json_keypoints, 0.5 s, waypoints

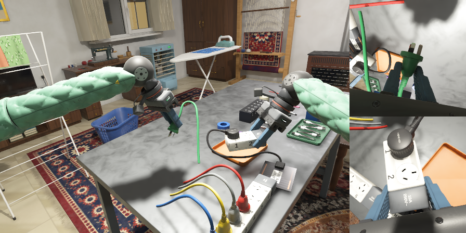R 622 -707 116, 9 58 -81, 99 -15 0, 55. L 701 -466 182, 4 -45 -89, 86 46 -19, 23. Camera 46 -364 498, 90 -14 -40, -19 -98 -9
{"right": {"points": [610.8, -776.0, 212.8, 585.2, -700.8, 115.5, 658.9, -712.2, 115.8]}, "left": {"points": [696.4, -412.0, 288.7, 719.6, -456.0, 177.4, 682.5, -475.8, 185.7]}}

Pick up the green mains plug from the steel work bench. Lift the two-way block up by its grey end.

{"right": {"points": [619.0, -757.9, 215.1, 591.9, -685.8, 117.6, 656.6, -689.8, 118.1]}, "left": {"points": [657.8, -446.3, 300.0, 685.1, -527.3, 214.1, 653.4, -537.7, 220.5]}}
